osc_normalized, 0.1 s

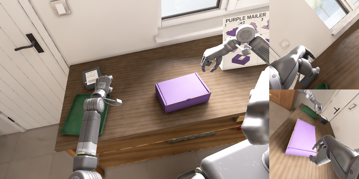R 526 -217 145, -1 10 -100, 43 90 8, 11, tips 15 28 125, 15 65 126, 6 44 74, -10 40 66, -22 39 60. L 682 278 128, 59 -24 -77, -67 39 -63, 20, tips 15 -22 124, 15 -71 125, 6 -43 74, -10 -40 67, -22 -39 60. Base. Camera 37 274 770, 65 -12 -75, -33 -93 -14

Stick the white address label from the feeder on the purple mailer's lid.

[0.011, 0.016, 0.005, -0.045, -0.048, 0.070, 0.76, 0.000, 0.000, 0.000, 0.000, 0.000, 0.000, 0.000, 0.000, 0.000, 0.000, 0.000, 0.000, 0.000, 0.000, 0.000, 0.109, 0.136, -0.052, -0.077, 0.007, 0.096, 0.59, 0.000, 0.000, 0.000, 0.000, 0.000, 0.000, 0.000, 0.000, 0.000, 0.000, 0.000, 0.000, 0.000, 0.000, 0.000, 0.000, 0.000, 0.000]
